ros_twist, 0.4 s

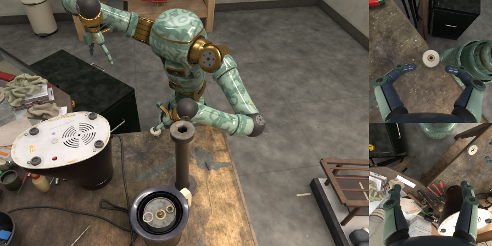R 353 -103 267, 0 0 -100, 0 100 0, 83, tips 0 -50 96, 0 49 97. L 332 112 70, 6 -67 -74, -100 -9 0, 37, tips 0 24 84, 0 -23 85. Camera 819 582 776, -56 -41 -72, -60 80 1

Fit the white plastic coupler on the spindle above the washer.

right_twist: {linear: {x: 0.000, y: 0.000, z: 0.000}, angular: {x: 0.00, y: 0.00, z: 0.00}}
right_gripper: {position: 0.083}
right_thumb: {thumb_x: 0.000, thumb_y: 0.000, thumb_z: 0.000}
right_index: {index_x: 0.000, index_y: 0.000, index_z: 0.000}
left_twist: {linear: {x: 0.001, y: -0.002, z: -0.004}, angular: {x: 0.00, y: 0.00, z: -0.04}}
left_gripper: {position: 0.037}
left_thumb: {thumb_x: 0.000, thumb_y: 0.000, thumb_z: 0.000}
left_index: {index_x: 0.000, index_y: 0.000, index_z: 0.000}
